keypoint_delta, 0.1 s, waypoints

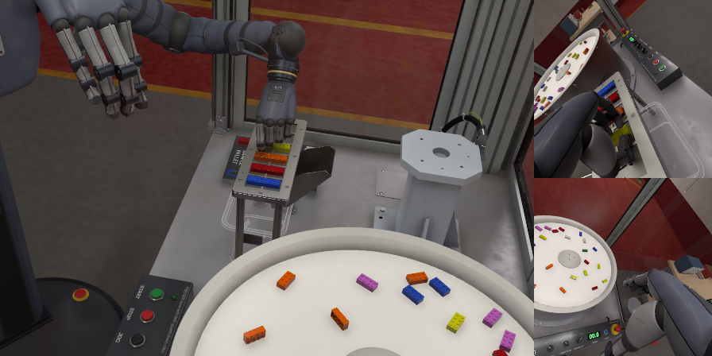R -154 340 588, 0 100 0, 68 0 -73, 96, tips 15 -12 123, 21 106 124, 4 106 125, -13 107 122, -28 104 102. L 39 750 1043, -1 100 -6, 18 6 98, 3, tips 18 -33 106, 19 -60 108, 6 -43 65, -10 -40 58, -21 -40 53. Base. Camera 1721, 4 62 78, 100 -6 0

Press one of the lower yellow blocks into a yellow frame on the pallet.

R501500500 L501502496499500503500501512t502480488i504520486m500499498r500500500l500499499 B500500500
